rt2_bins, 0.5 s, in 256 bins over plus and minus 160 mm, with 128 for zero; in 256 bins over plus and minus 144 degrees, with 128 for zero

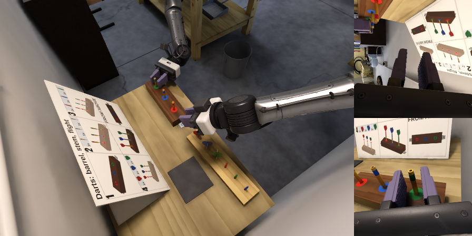R 517 50 71, 92 40 0, 40 -92 -1, 26. L 534 327 188, 46 -65 -60, 86 48 14, 22. Camera 687 592 702, -21 -47 -86, -86 50 -6

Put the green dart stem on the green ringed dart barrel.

0 131 129 128 128 128 128 184 105 212 86 150 141 120 195
